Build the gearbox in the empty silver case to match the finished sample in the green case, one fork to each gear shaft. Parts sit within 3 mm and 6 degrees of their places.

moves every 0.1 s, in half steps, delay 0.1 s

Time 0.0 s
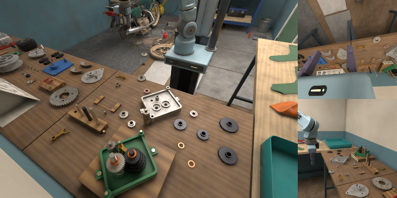C546 R464577482500600500587500451072e537493499

hold
B505500500
B518500500
B532500500
B541500500
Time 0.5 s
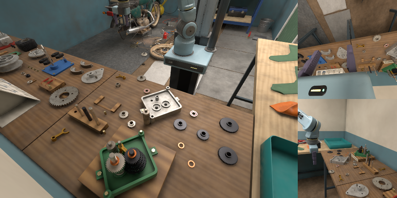C546 R462577478500600500587500451072e536493496

B541500500
B533500501
hold
hold
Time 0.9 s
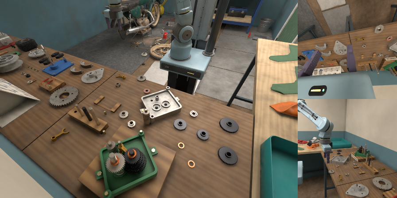C546 R454577463500600500587500451072e527493481

hold
hold
hold
hold
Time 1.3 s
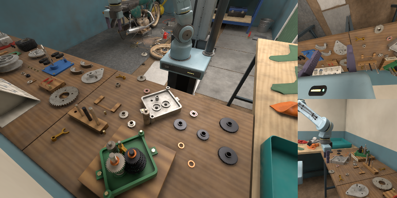C546 R454577464500600500587500451072e527493481

hold
R513516480502494500468
R527532457502488498500
R538546439504482498500
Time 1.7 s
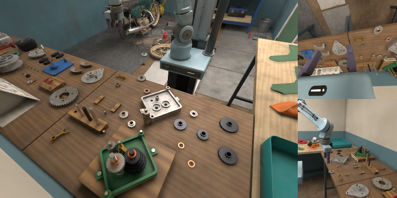C546 R456579461500600501589500454069e527493481

R544556429506478498500
R548558422506476498500
R548558422504476498500
R548558422504478500500
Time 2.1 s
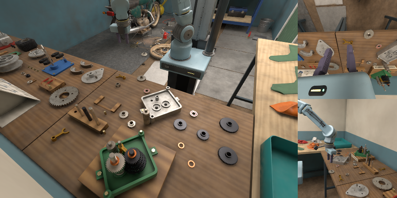C546 R466591445502600505595500470040e525494475

R549560420504478500500
R548558422506476498500
R546558425506476500500
R548558422504478500500
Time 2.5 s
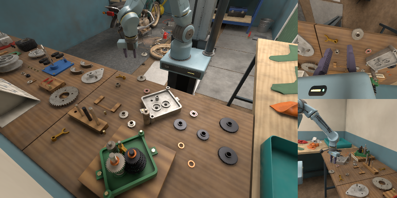C546 R476604428501600510599500487040e521498465

R548558422504478500500
R547558420506476500500
R547560420506476500500
R548560422504478500500
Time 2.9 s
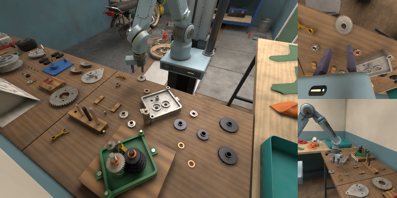C546 R487617410499599514600500505040e517504451

R546556425504478502500
R538546437504480502500
R527532457502486500500
R513516478
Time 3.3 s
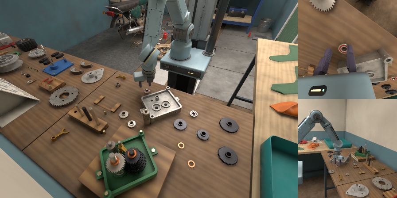C546 R496629395496598517598500521040e516513435

R504504494
hold
hold
R498510500
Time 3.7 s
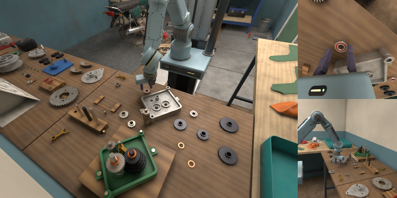C546 R497630394496599517598500522040e516515432

R498520498
R500520498
R500514500
R500508500
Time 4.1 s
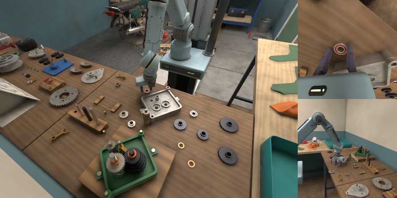C546 R497633393496599517598500522040e515517430

R500504500
hold
hold
R500500500500500500460
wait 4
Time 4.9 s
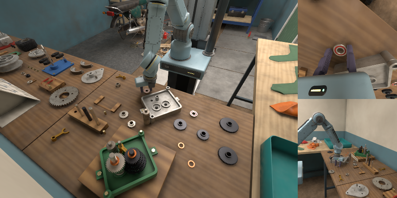C546 R497634393496599517598500522040e515517430

hold
hold
hold
hold
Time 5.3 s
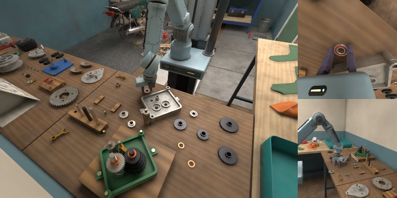C546 R497634393496599517598500522034e515517430

hold
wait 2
R502476498
R504452494
R517436479502500502500
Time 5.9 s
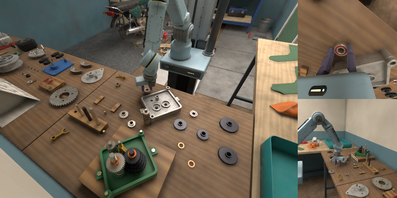C546 R497631393496599517598500522034e516516430

R533436461504500502500
R548452446506500502500
R552468438506500502500
R556480432506500500500
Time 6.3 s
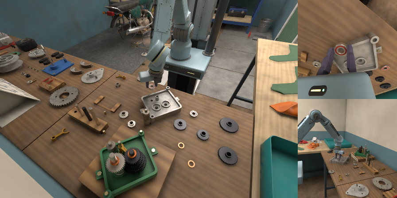C546 R505619384495598520598501522034e523512432

R558492430506500500500
R556512434506500502500
R550530442506500502500
R533540461
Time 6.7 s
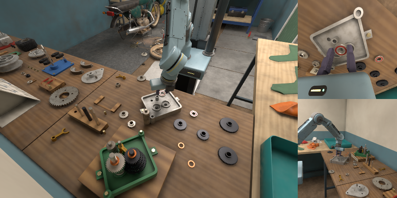C546 R517619369494597524598500522034e529518422

R513540482
R504524496
hold
hold
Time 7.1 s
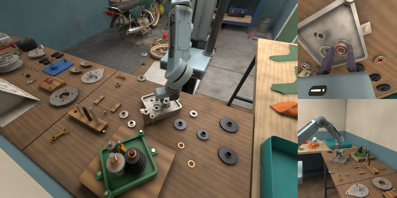C546 R520626365494597525598500522034e530524415

R498500500
hold
hold
R500504498
R500508498
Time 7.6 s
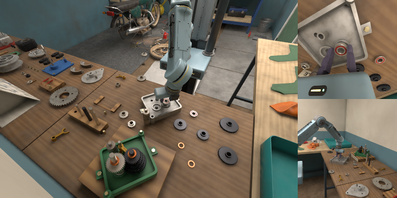C546 R520626365494597525598500522034e530525415

R498510498498500498500
R498508500
R500506500
R502504498496500500500
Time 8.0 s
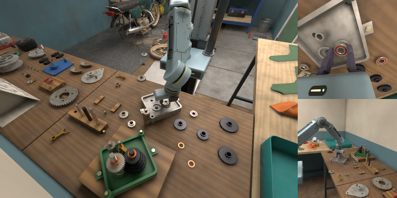C546 R520627365495597524598500522034e529525414

R502506498492500498500
R502508498490500496500
R502510500492500496500
R502510500494500496500
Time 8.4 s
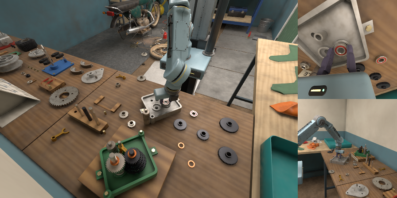C546 R520628365495598519598501522034e529524416

R500510502
hold
R500508502500500498500
hold
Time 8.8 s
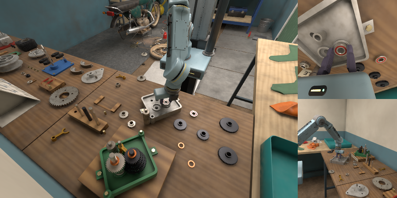C546 R520628364496599516598501522034e529523417

hold
R500506502
R502502502500500500500
R502504502
hold
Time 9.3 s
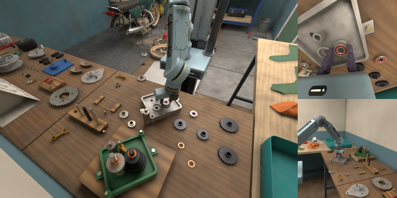C546 R520628365495599516598501522034e529523417

R500504500
R500504500
hold
hold
R500502500500500500510
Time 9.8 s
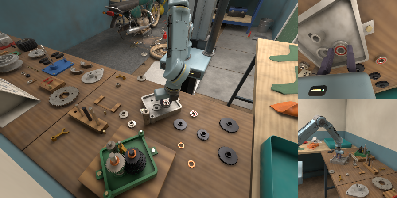C546 R520629365496599516598501522034e529523417

R502502500500500500507
hold
hold
hold
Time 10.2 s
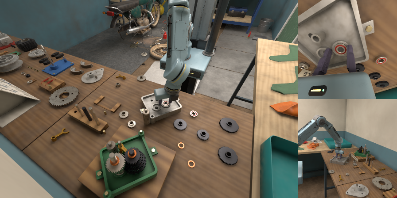C546 R520629365496599516598501522041e529523417

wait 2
R502476500
R510454498
R540454487
R571472470502500500500
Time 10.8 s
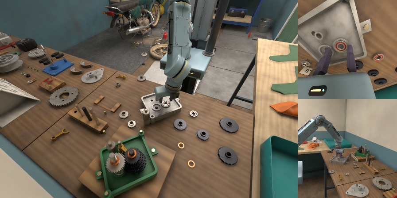C546 R521626364496599516598501522041e530521419

R587496463
R591514461502500500500
R591528463
R585536465
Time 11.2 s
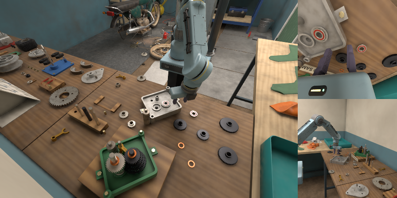C546 R538622357495599517598501522041e539523414

R557540476
R532538487500500498500
R512522494
R504508498
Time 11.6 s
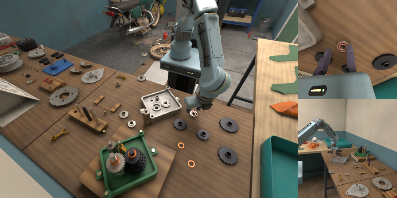C546 R552630351496598517598500522041e545530407

hold
hold
R500508500
R500516500
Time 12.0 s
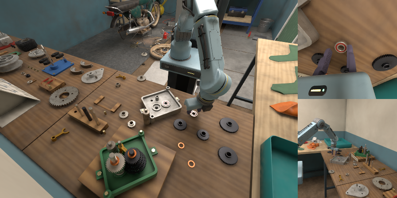C546 R552631351496598517598500522041e546531406

R500516500
R500510502
hold
R500502500
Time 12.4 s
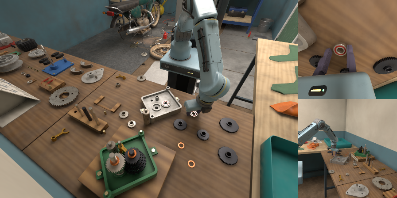C546 R552634351496598517598500522041e546532405

hold
hold
R500500500500500500460
hold
hold
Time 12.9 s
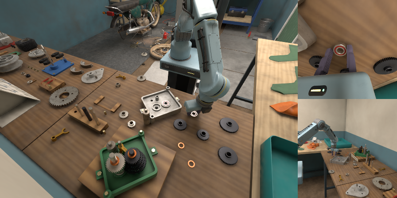C546 R552634351496598517598500522035e546532405

hold
hold
hold
R496476500
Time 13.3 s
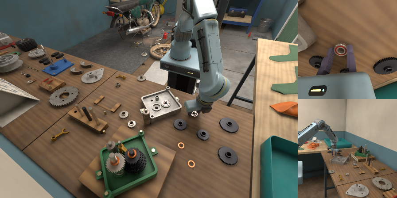C546 R552634351496598517598500522034e546533405

R488450502
R466434507502500502500
R442438510504500502500
R422458514506502500500
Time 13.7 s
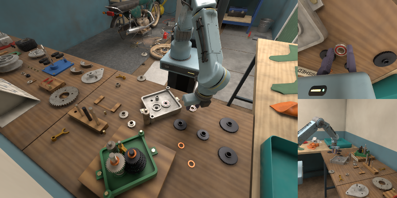C546 R549625352495598517597501522034e544528409

R408482517506502500500
R404500517506500502500e448502510
R403510519
R402518517504500502500
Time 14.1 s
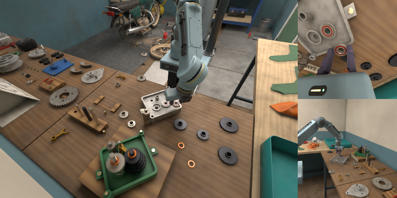C546 R528620356495597522598500522034e535525413

R410520517506500502500
R430522512
R452522510502500502500
R478514505
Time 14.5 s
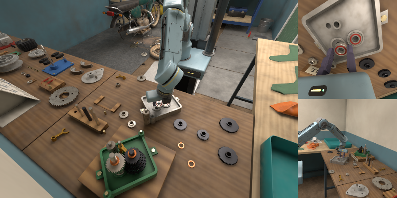C546 R510625359495597525598500521034e525529413

hold
R498500500
hold
R500500500
R502504500
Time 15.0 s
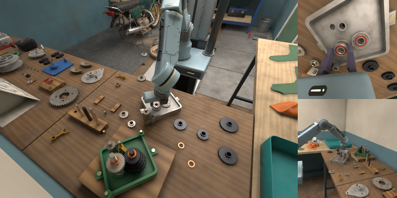C546 R508626360494597525598501522034e524530412

R502510500500500498500
R500510498498500498500
R500506498496500498500
R502502498492500498500
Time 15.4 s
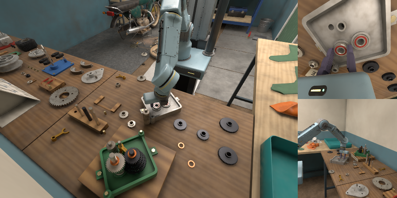C546 R508628360495597525598500521034e524531412

R500504500490500498500
R500504502490500498500
R500506502494500498500
R500502500496500500500
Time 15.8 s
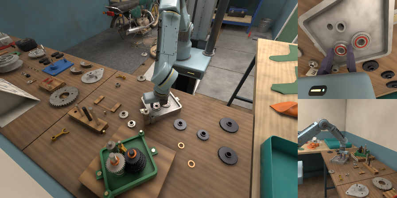C546 R508629360496598518598500521034e522529414

hold
R500500500
hold
R500500500500500500510
R502500502500500500506
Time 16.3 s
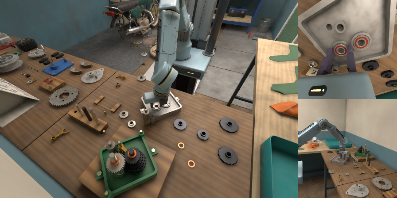C546 R508629360496599517598500522034e522528414

hold
R502500500
hold
hold
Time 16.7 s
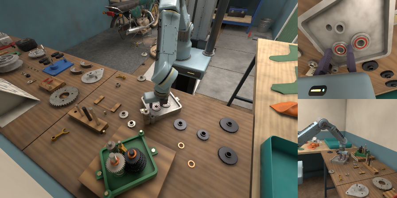C546 R509629360496599517598500522040e522528415

hold
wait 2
R494476498502496500500
R486452496502490500500
R472448493504480502500
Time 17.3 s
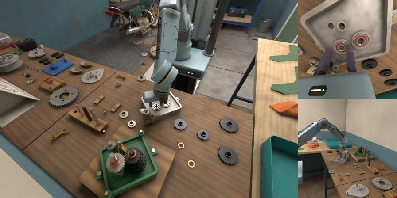C546 R508625359496598517597500524040e522528415

R458458487508470502500
R449468484510464504500
R450476486508464504500
R450480486508464504500
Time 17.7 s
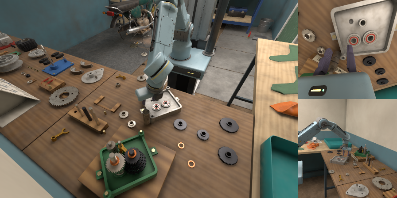C546 R499617357489597521589500545040e521527416

R448482486508464506500
R449482484506466506500
R449482484506466506500
R449482484506464508500
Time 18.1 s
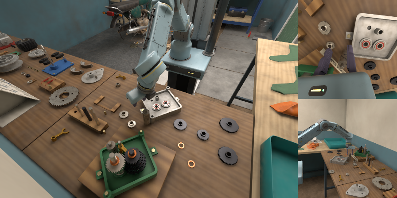C546 R487612353480595522574500568040e519531414

R451482484504464508500
R449482484504464508500
R449484484504466508500
R449482482504466508500
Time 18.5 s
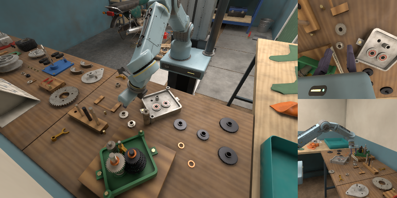C546 R476608350469593519552500585040e517533413

R449480484504464508500
R449482484502464508500
R449484482502464510500
R449482480502464510500
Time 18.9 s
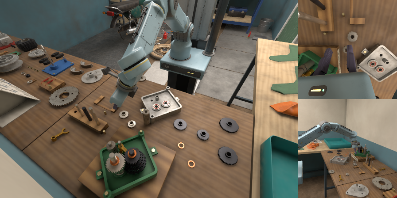C546 R465604346459590512527500596040e514535413

R449482482500464508500
R449480482500466508500
R449480482500466510500
R451484480498464510500
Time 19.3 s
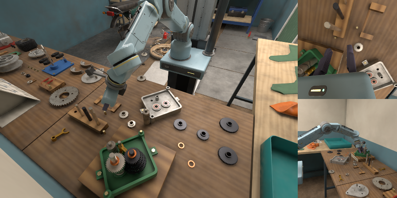C546 R454600342451587501501499600040e510537414

R451484482498464510500
R449486482498464508500
R453490479496466508500
R462498485496472506500
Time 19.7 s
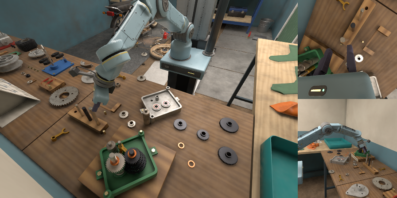C546 R443597338447584486473499596040e505538417

R476502489498480504500
R488502494
R496502498500498502500
hold
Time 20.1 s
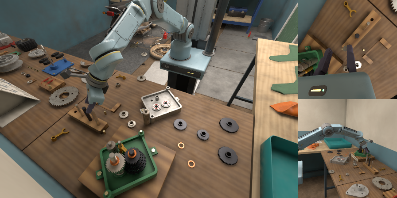C546 R438597336447582478462500592040e500540419

hold
R500510502500500500480
R500522502
R500532500
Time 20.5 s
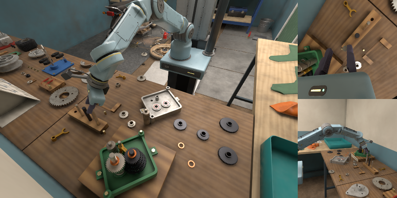C546 R438599336447582479462499592035e500540418

R500538500
R500528500
R500514500
R500504500
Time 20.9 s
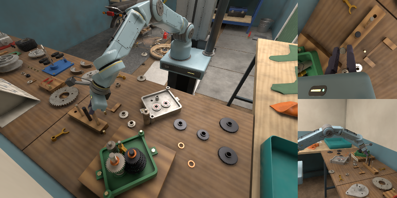C546 R438605336447582479462499592020e500542418

hold
hold
hold
R500500500498500500480
hold
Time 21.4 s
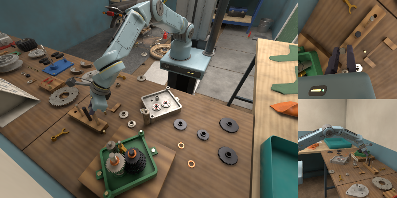C546 R438606336447582478462499592020e500542417

hold
hold
hold
hold
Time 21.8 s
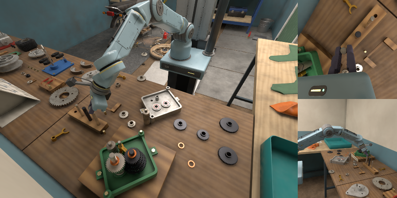C546 R438606336447582478462500592014e500542418

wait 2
R500474500
R502446502
R508422504500500500500
R518420507
